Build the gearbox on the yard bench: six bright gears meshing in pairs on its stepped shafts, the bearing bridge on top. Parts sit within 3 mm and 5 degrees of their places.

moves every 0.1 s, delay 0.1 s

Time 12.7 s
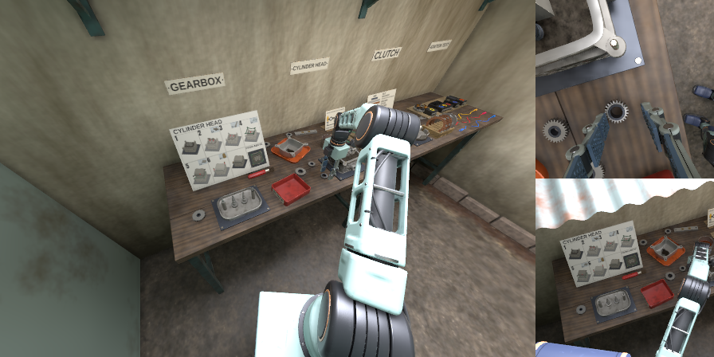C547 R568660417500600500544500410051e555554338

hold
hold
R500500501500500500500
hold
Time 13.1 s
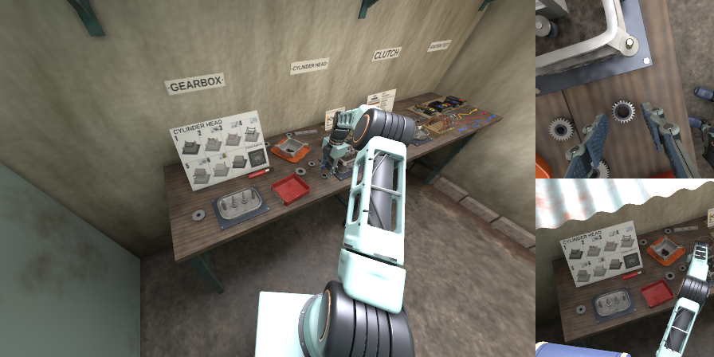C546 R568660418500600501545501411051e555554338

hold
R500506500
R500513501
R500515501
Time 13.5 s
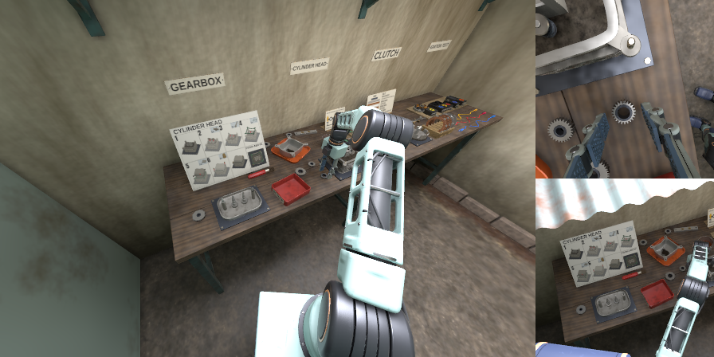C546 R568662418500600500545500411051e555555339

R500512501500500499500
R500506500
hold
hold
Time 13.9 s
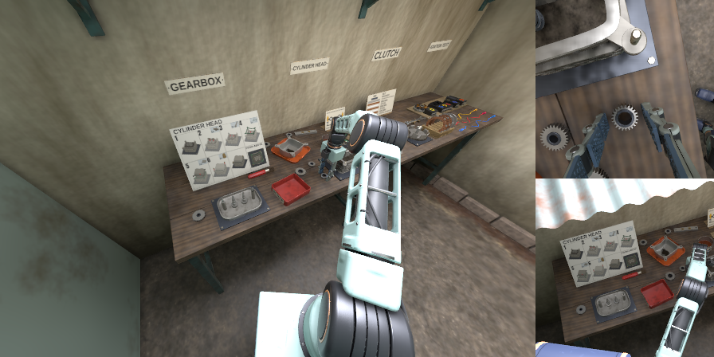C546 R568666419501600500545500411051e555558340

R500500500500500500460
R500500500500500500460
R500500500500500500460
R500500500500500500460
R500500500500500500466
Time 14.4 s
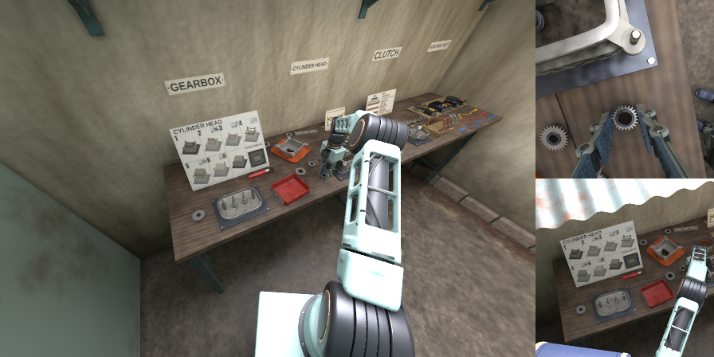C546 R568666419501600500545500411034e555558340

hold
hold
hold
R500491500
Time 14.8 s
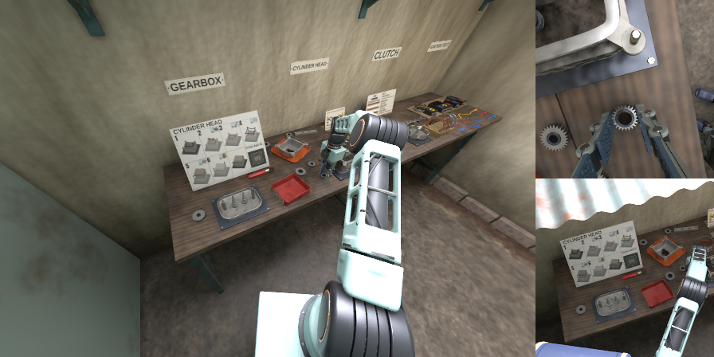C546 R568666419501600500545500411033e555558340

R499481499
R495474497
R487474494
R474479490
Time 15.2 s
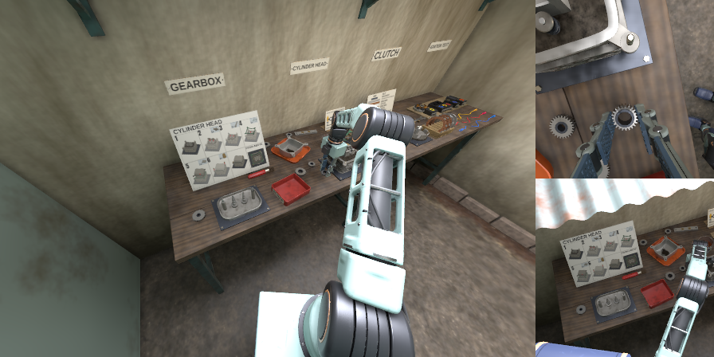C547 R567658418501600501545500411033e554553338

R463485485
R456489482e477472489
R454489481e476474488
R454489480e478477487
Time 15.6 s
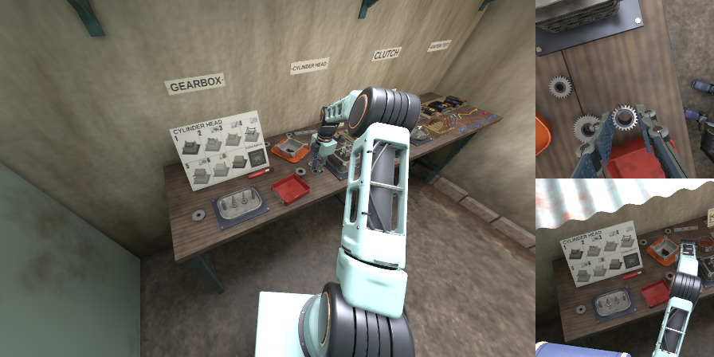C547 R550652411501600501545500411033e547542333

R453489479499500501500e479479487
R453489480
R452490480
R453490480
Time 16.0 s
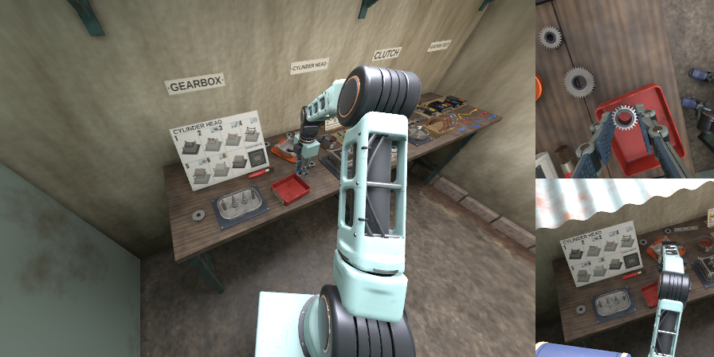C546 R530647402501600500545500411033e538532327

R453489480
R453489480
R453490480
R453490480
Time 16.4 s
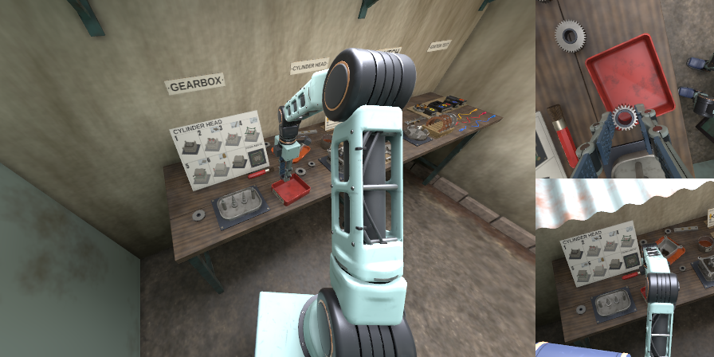C546 R510642393501600500545500411033e529525322

R452489480
R453489480
R453490480
R453490480
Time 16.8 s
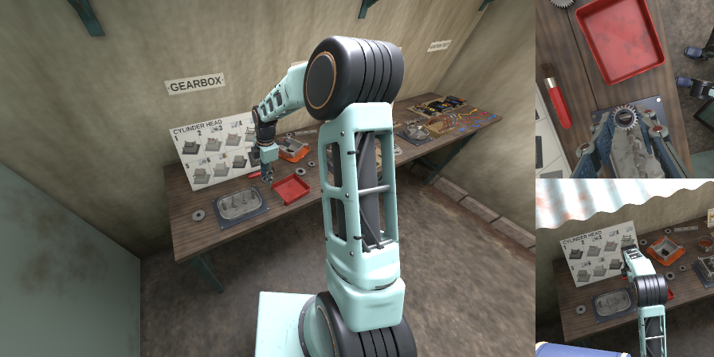C547 R490638384501600500545500411033e520521316

R454490480
R461493483
R470498487
R482507493
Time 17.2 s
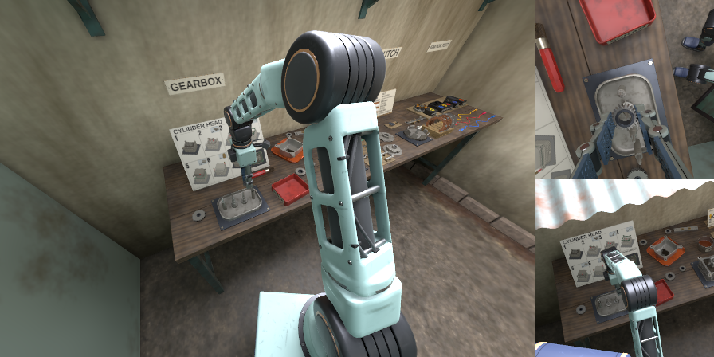C546 R470634376501600500545500411033e512520312

R491513497
R497510499
hold
hold
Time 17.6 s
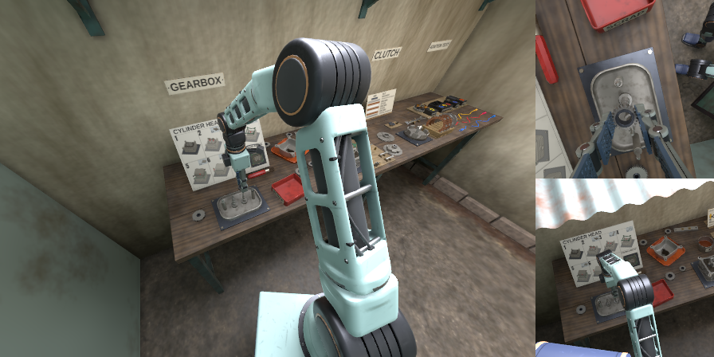C547 R468638375501600500545500411033e510521314

hold
hold
R500504500
R500509500
R499512500
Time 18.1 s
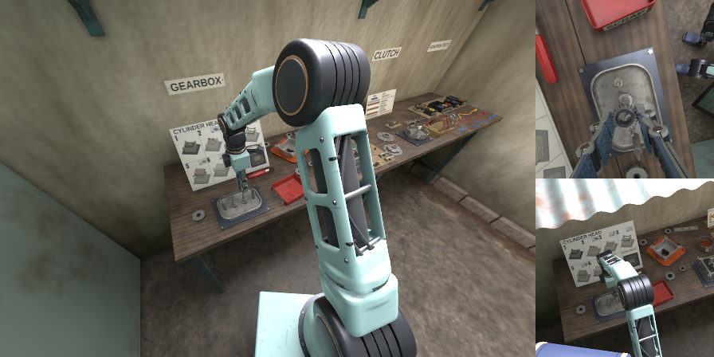C546 R468640375501600500545500411033e510522314

R499512499
R499512499
R500512500
R500515500
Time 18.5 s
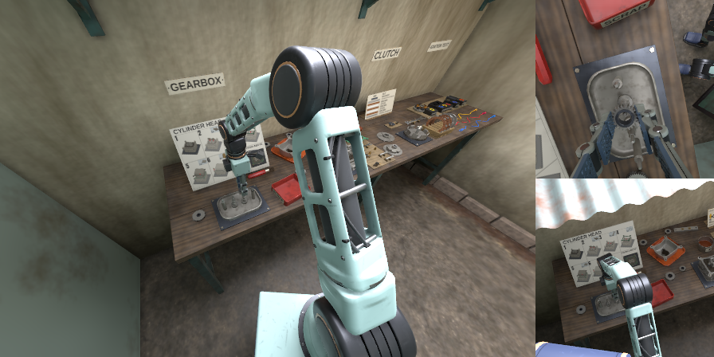C546 R468644375501600500545500411033e509523316

R500520500
R500521500
R500520500e493507506
R500516500e494506504
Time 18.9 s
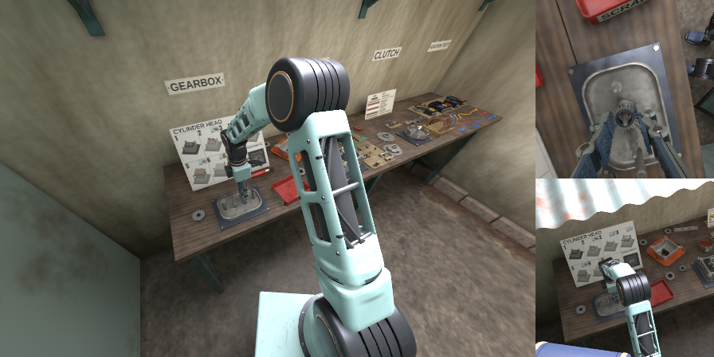C547 R468653375501600500545500411033e508527319

R500513500
R500511500
R500509500
R500505500
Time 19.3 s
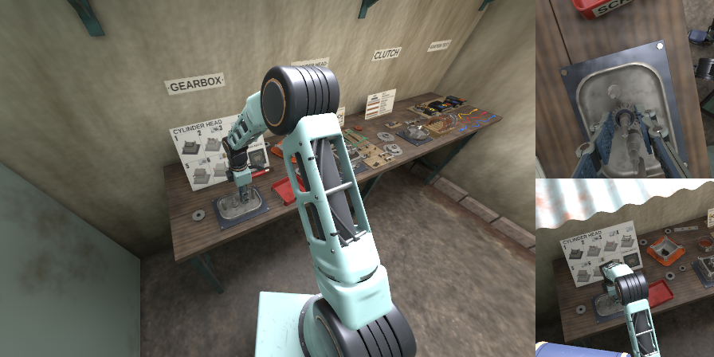C546 R468658375500600500545500411033e506530321

hold
hold
R500504500500500500511
hold
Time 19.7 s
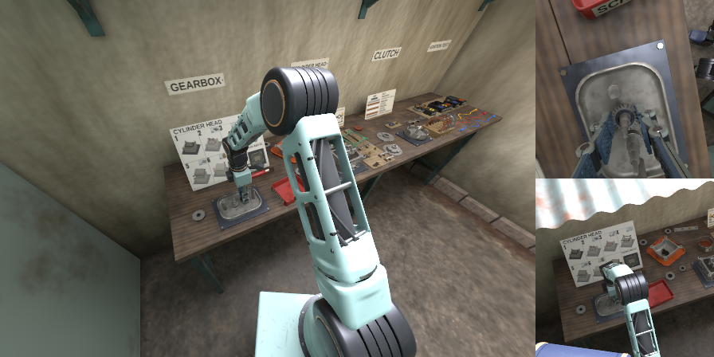C546 R468658375500600500545500411033e505530322

hold
hold
hold
hold
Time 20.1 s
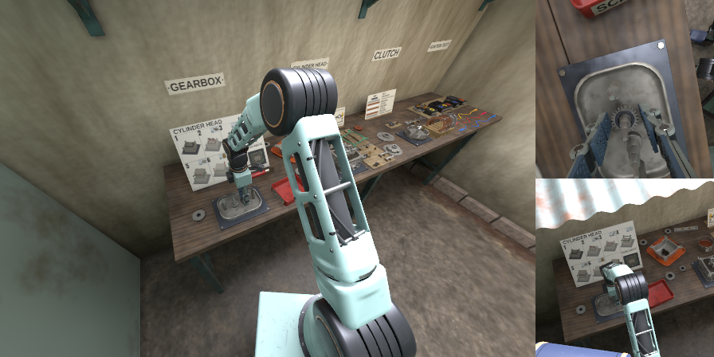C546 R468659375501600500545500411044e505530322

hold
R500489500
R500477500500500500529
R504464499
R510458498500502500500
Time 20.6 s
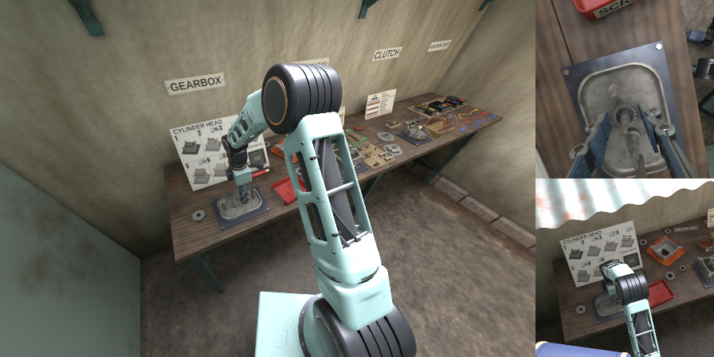C547 R468655375500600500545500411046e506528320

R523461496500507500500
R534469494500511500500
R543478493500514500500
R545484493500514501500
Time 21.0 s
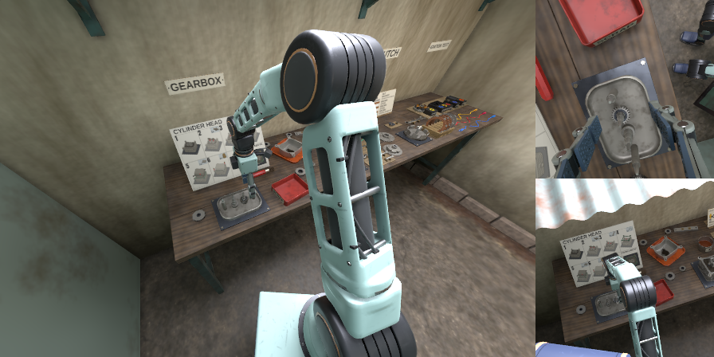C546 R477639373500600501537501407073e514518311

R536490494499509500500
R524493496499505500500
R512497498
hold
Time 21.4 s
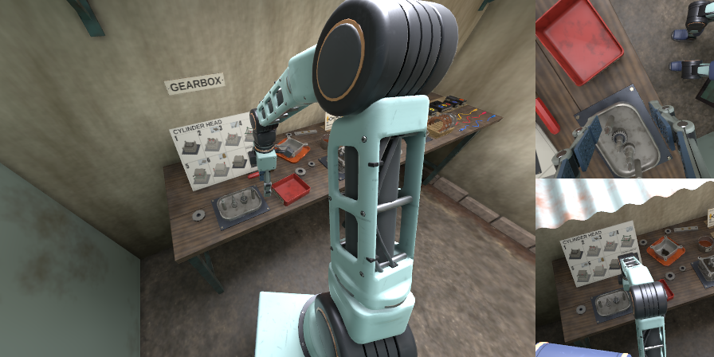C547 R492633370499600501522501403073e521513304

hold
hold
hold
B502498502
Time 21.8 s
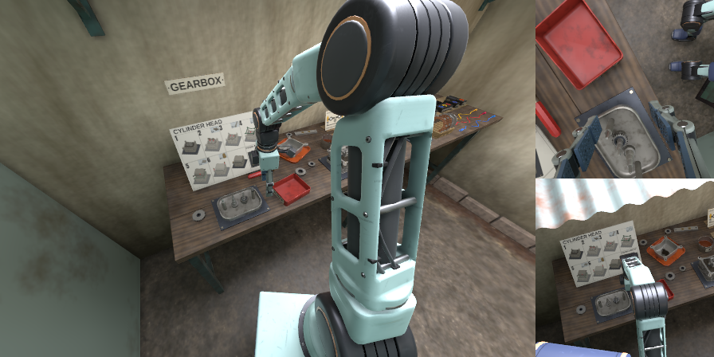C547 R493633370500600500522500402073e521512303

B505495504
R500500501 B508491507
B512487511
B515484514
